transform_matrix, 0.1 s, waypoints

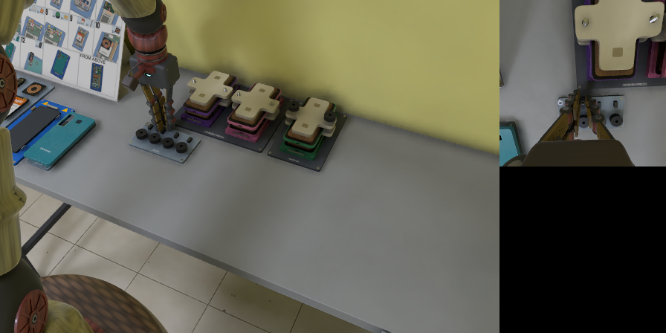R 581 291 27, 0 0 -100, 14 -99 0, 10. Base. Camera 23 -338 744, 56 39 -73, 56 -83 -2
matrix: 0.990 0.140 -0.004 0.581 0.140 -0.990 -0.002 0.291 -0.005 0.001 -1.000 0.027; gripper: 0.010
base: 0.000 0.000 0.000

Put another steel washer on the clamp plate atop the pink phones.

matrix: 0.990 0.140 0.011 0.581 0.140 -0.990 0.004 0.291 0.012 -0.003 -1.000 0.031; gripper: 0.007
base: 0.001 0.000 0.000
